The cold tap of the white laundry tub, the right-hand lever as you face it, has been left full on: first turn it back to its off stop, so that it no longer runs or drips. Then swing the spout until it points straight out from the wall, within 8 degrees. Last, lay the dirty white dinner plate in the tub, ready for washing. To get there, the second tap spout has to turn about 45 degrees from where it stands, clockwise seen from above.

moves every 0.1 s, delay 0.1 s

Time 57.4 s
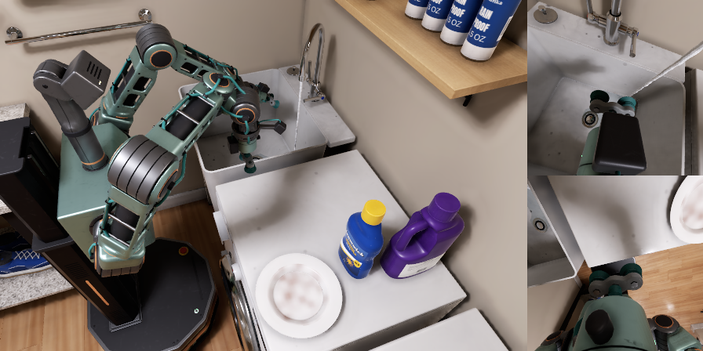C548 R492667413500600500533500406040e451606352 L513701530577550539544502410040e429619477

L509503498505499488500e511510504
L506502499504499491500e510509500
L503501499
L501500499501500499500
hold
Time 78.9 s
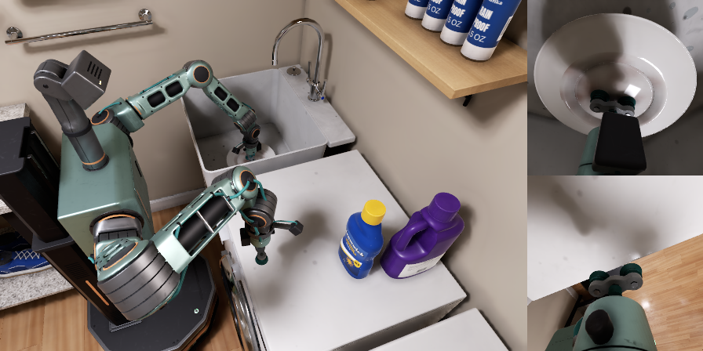C548 R500697362500600500517500401040e455623310 L487789530500600500549500413000e442675527

L500517499
L500511499
L500507499
hold
L500501500
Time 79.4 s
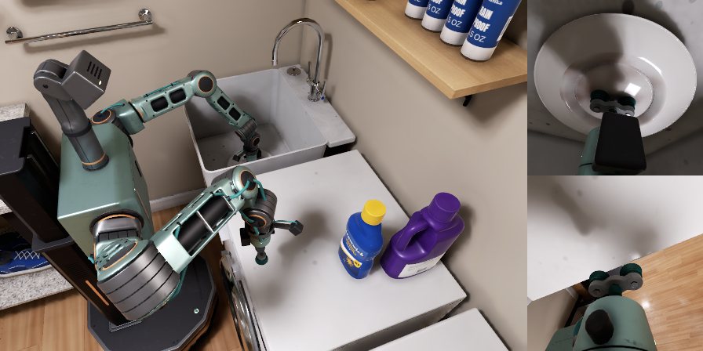C548 R500696362500600501517500401040e455623310 L487797529500600500549500413000e443680527

hold
hold
L500502500500500500530
hold
hold
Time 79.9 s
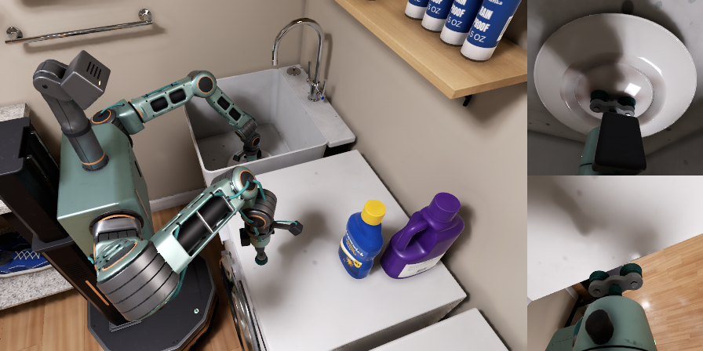C548 R500696362500600501517500401040e455623310 L487797529501600500549500413000e443681527

hold
hold
hold
L499496500
L500489500
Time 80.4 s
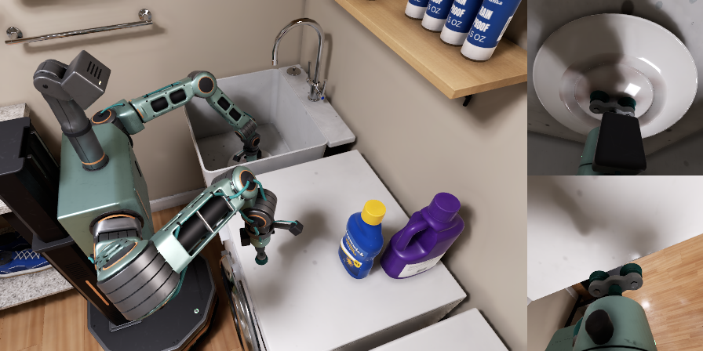C548 R500697362500600501517500401040e455623310 L487797529500600500549500413040e443680527

L500477500
L500465500
L500457500
L500452499
L500450498
